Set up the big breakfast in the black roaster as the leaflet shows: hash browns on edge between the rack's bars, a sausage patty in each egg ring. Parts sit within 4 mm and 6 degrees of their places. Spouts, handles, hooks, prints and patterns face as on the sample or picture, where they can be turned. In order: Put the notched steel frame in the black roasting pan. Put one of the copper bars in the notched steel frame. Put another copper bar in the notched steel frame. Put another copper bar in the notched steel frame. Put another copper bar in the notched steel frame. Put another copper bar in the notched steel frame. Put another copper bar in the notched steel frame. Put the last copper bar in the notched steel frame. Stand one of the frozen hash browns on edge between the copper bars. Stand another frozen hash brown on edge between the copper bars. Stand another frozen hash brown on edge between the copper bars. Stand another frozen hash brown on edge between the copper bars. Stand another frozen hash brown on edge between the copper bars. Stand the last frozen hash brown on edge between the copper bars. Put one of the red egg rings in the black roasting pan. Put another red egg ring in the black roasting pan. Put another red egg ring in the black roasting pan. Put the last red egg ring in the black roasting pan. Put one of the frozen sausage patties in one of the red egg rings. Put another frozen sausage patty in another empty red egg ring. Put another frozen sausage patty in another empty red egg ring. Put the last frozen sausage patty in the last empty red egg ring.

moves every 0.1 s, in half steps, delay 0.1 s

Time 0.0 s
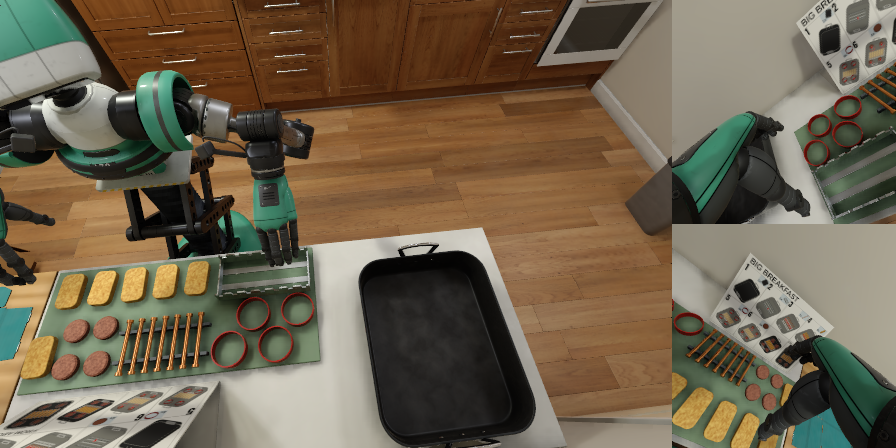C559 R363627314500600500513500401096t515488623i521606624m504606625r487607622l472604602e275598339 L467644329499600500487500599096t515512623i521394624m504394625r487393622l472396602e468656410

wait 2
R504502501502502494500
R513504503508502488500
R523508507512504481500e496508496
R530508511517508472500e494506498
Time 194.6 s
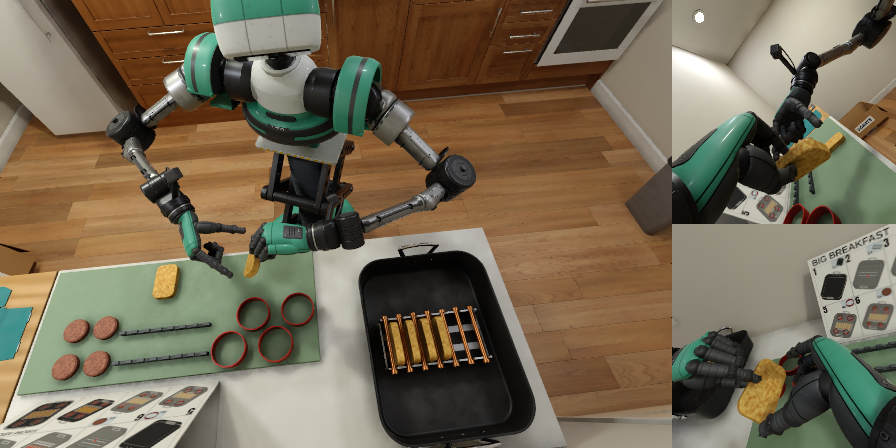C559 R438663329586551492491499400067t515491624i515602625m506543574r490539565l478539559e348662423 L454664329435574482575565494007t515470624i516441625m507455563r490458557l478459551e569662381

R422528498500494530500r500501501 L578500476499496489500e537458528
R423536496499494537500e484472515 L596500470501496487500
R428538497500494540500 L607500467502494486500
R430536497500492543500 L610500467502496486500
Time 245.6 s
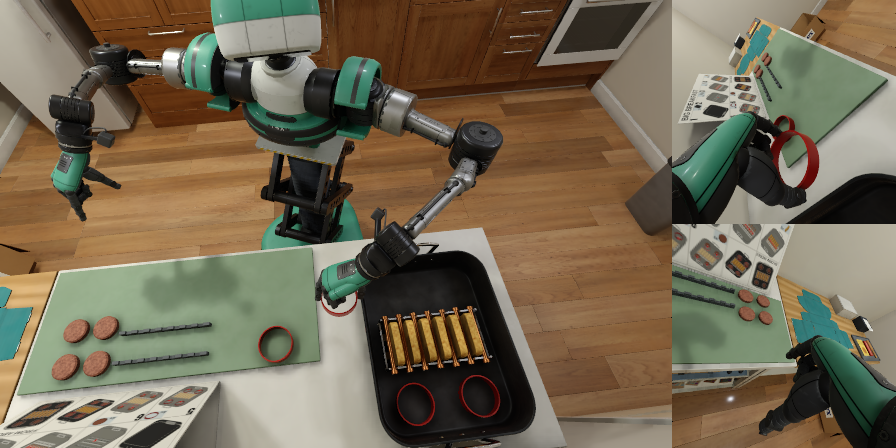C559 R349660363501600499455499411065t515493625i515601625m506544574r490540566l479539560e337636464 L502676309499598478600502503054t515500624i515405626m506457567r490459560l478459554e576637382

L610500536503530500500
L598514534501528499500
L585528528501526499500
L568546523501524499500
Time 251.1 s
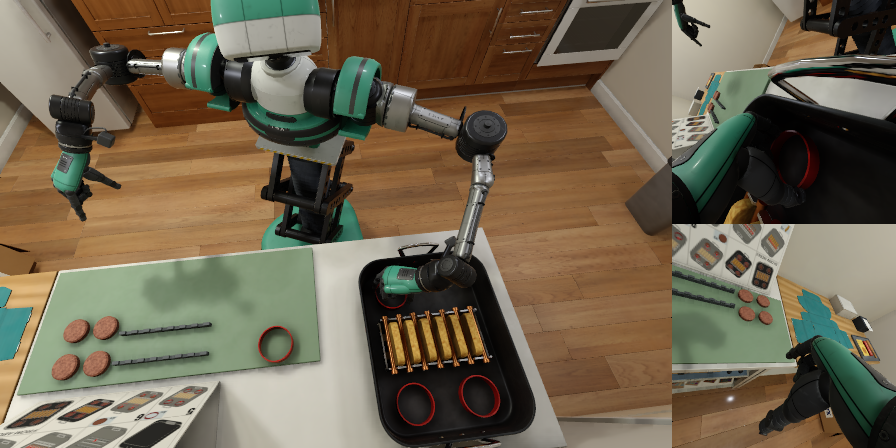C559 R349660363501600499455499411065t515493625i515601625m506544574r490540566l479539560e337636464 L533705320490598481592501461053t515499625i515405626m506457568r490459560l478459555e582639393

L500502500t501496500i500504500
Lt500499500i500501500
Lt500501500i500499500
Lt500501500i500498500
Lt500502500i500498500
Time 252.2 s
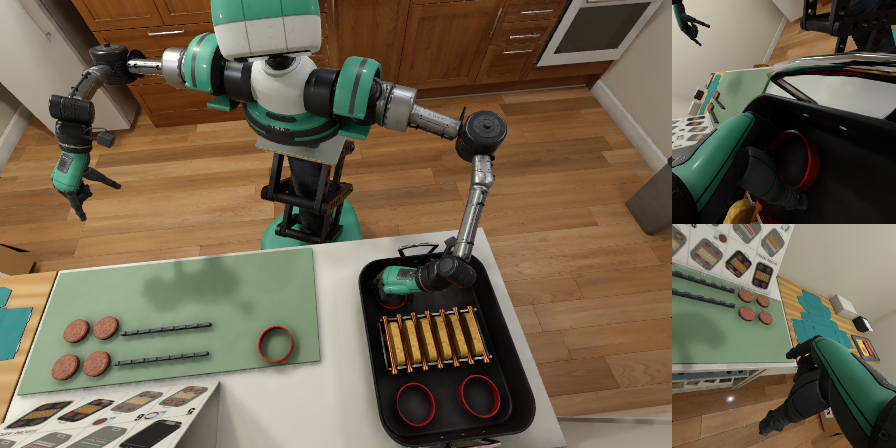C559 R349660363501600499455499411065t515493625i515601625m506544574r490540566l479539560e337636464 L533705320490598481592501461062t515506624i515400626m506457571r490460563l478459556e582639393

Lr500500502
Lr500500502l501500501
hold
Ll500501501
Ll500501501
L500492503
L500480503
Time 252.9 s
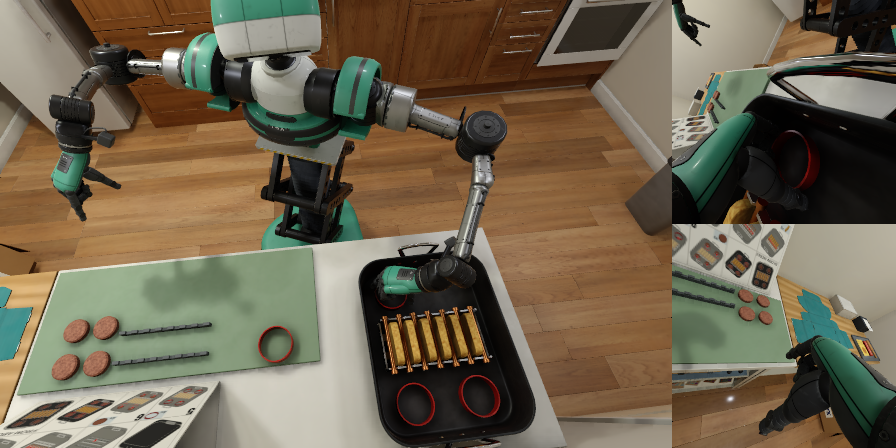C559 R349660363501600499455499411065t515493625i515601625m506544574r490540566l479539560e337636464 L533705320490598481592501461063t515507624i515400626m506457574r490460566l478460559e582639393

L500462500
L499448499
L496430499500498500500
L493410499500494500500
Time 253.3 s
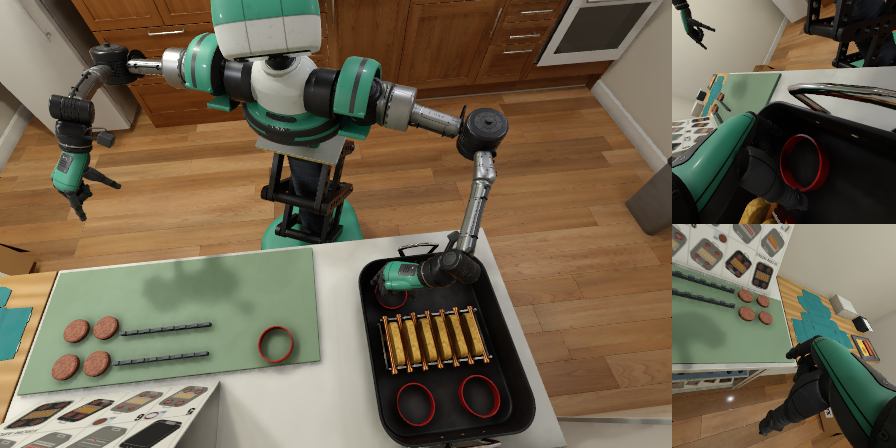C559 R349660363501600499455499411065t515493625i515601625m506544574r490540566l479539560e337636464 L533697320490598481592501461063t515507624i515400626m506457574r490460566l478460559e583638394

L487400497500490500500
L480400493500488500500
L468412488500488500500
L458424481500488500500
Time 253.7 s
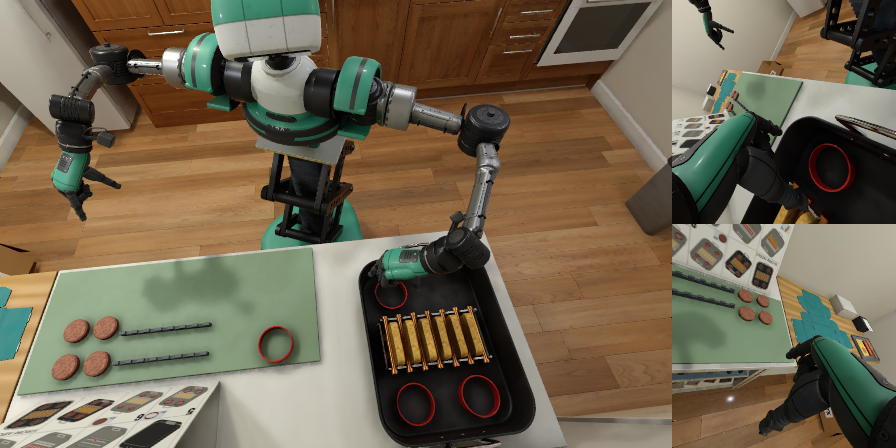C559 R349660363501600499455499411065t515493625i515601625m506544574r490540566l479539560e337636464 L530678319492598480594501467063t515507624i515400626m506457574r490460566l478460559e583636395

L449444476500488500500
L440464474501488501500e482494463
L433486473501488501500e481492461
L426504469500488500500
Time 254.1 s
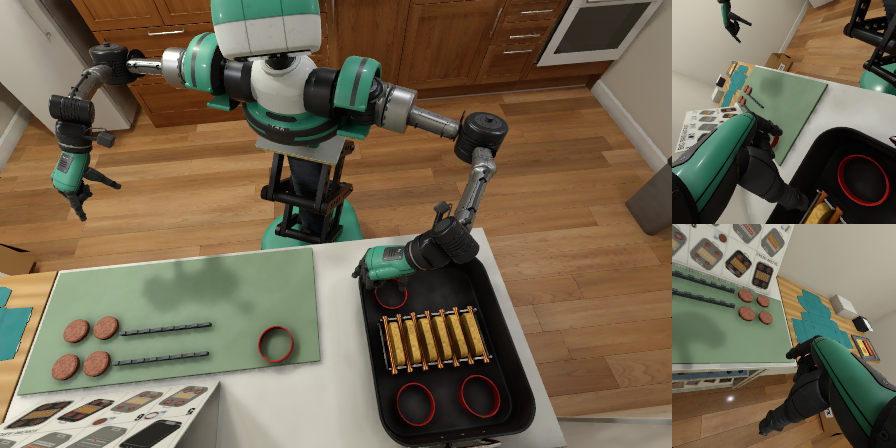C559 R349660363501600499455499411065t515493625i515601625m506544574r490540566l479539560e337636464 L519667314493598480597502475063t515507624i515400626m506457574r490460566l478460559e580636389

L419524465500486500500
L413536460500484500500
L408546459499484501500
L405550459499484501500
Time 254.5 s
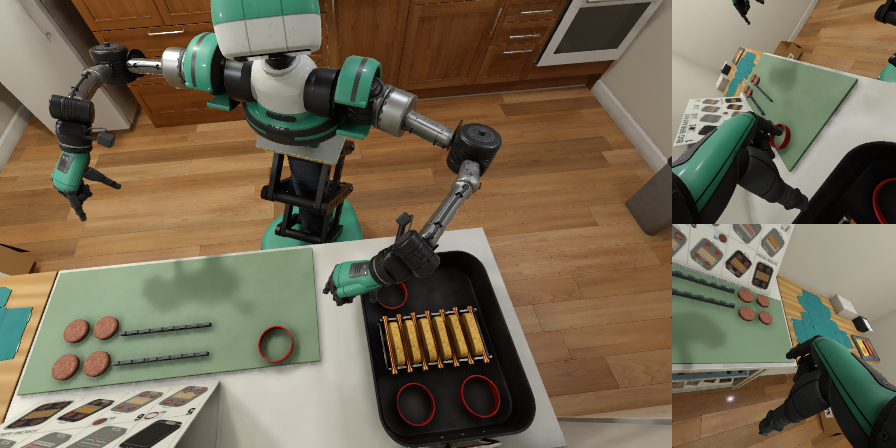C559 R349660363501600499455499411065t515493625i515601625m506544574r490540566l479539560e337636464 L503672307496598480599501485063t515507624i515400626m506457574r490460566l478460559e574636380

L404552460499482501500
L403552459497482500500e446508447
L404552457497482500500e440508447
L404552457499482501500e435510450
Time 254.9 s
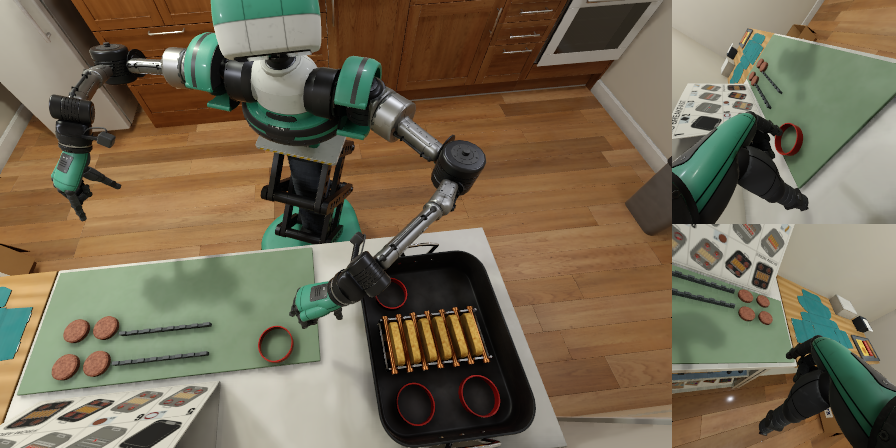C559 R349660363501600499455499411065t515493625i515601625m506544574r490540566l479539560e337636464 L484683298498598479600501497063t515507624i515400626m506457574r490460566l478460559e565638369

L408552459499482501500
L416548462499484501500
L430540470499486499500
L449528479497490500500
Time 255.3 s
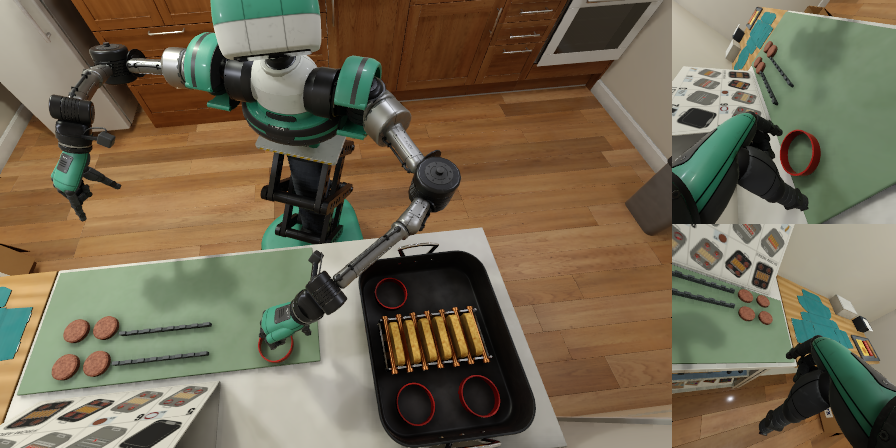C559 R349660363501600499455499411065t515493625i515601625m506544574r490540566l479539560e337636464 L466693290500598480600501508063t515507624i515400626m506457574r490460566l478460559e551640359

L469516486497494500500
hold
L499502499
hold
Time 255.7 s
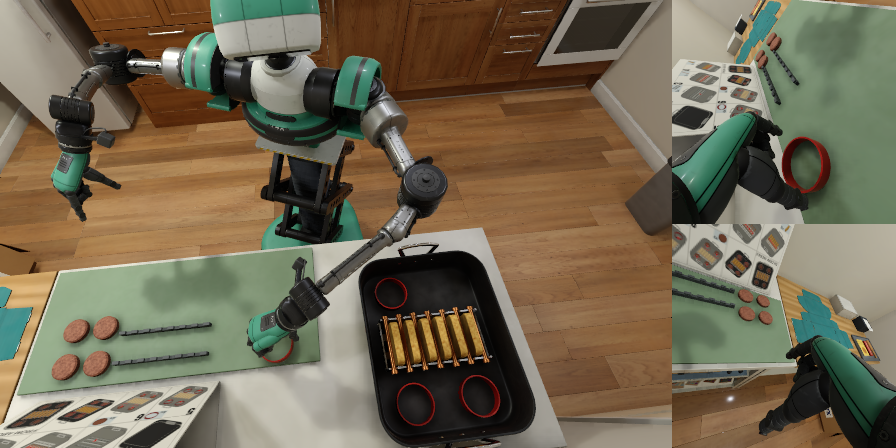C559 R349660363501600499455499411065t515493625i515601625m506544574r490540566l479539560e337636464 L460695288502598479599501512063t515507624i515400626m506457574r490460566l478460559e544642356

hold
L500506500
L501512499501500501500
L501520499
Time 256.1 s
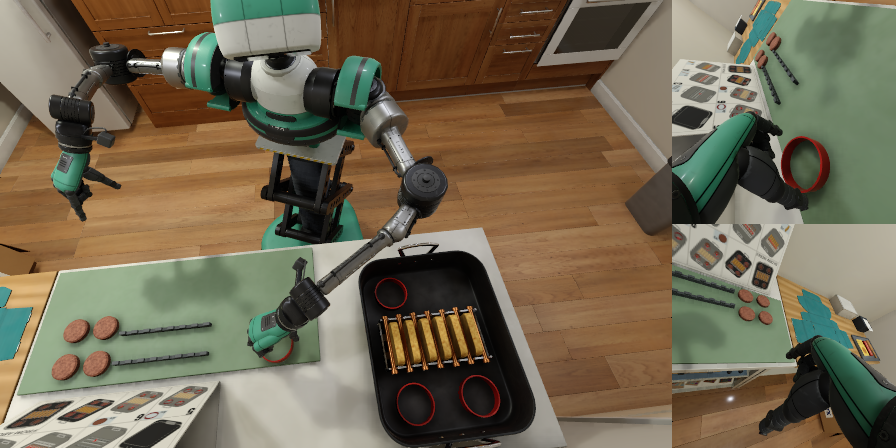C559 R349660363501600499455499411065t515493625i515601625m506544574r490540566l479539560e337636464 L460696288501598479599501512063t515507624i515400626m506457574r490460566l478460559e544642356

L501524499
L500524500
L500522500
L500518500
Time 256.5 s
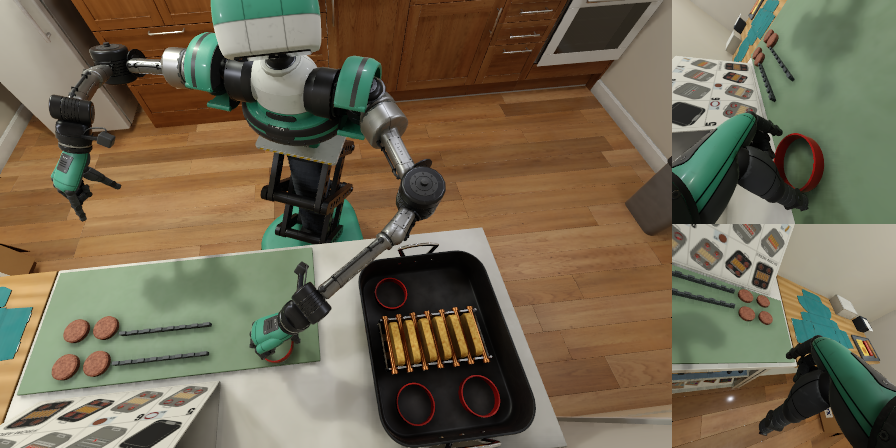C559 R349660363501600499455499411065t515493625i515601625m506544574r490540566l479539560e337636464 L460701287501598479599502512063t515507624i515400626m506457574r490460566l478460559e544644356

L500514500
L500508500
hold
hold
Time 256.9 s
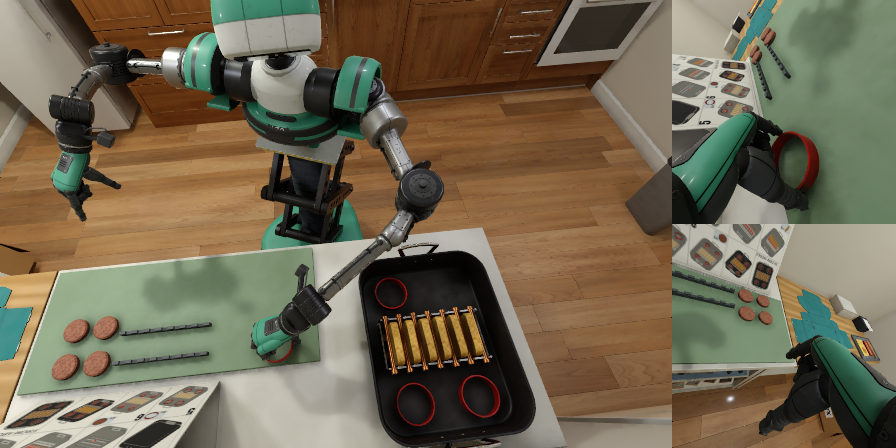C559 R349660363501600499455499411065t515493625i515601625m506544574r490540566l479539560e337636464 L460704287501598479599502512063t515507624i515400626m506457574r490460566l478460559e543646356

Lt500497500
Lt500495500i500503500
Lt500495500
Lt500496500i500503500
Lt500495500i500503500
Lt500501500i500502500
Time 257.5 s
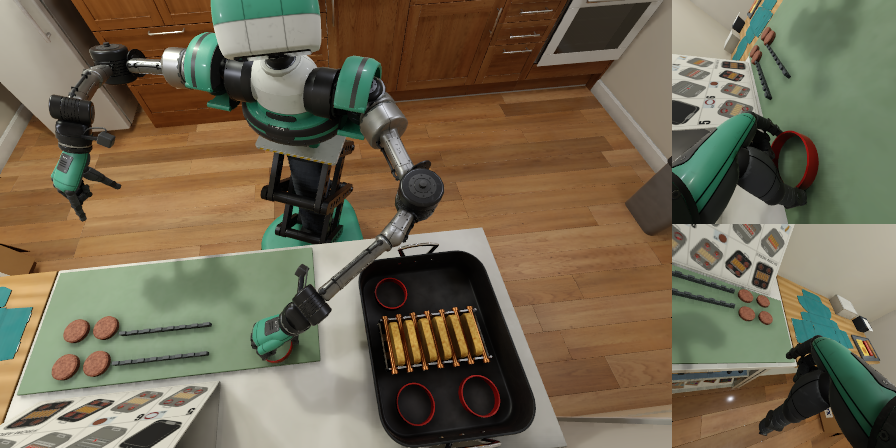C559 R349660363501600499455499411065t515493625i515601625m506544574r490540566l479539560e337636464 L460704287501598479599502512055t515500624i515404626m506457574r490460566l478460559e543646356

Lt500496501i500503501m500500499r500500499
Lt500495501i500504501m500500497r500500497l501500498
Lt500494501
Lt500495500m500500497r500500497l501500497
Lm500500497r500500497
Lm500500497r500499498l500500498
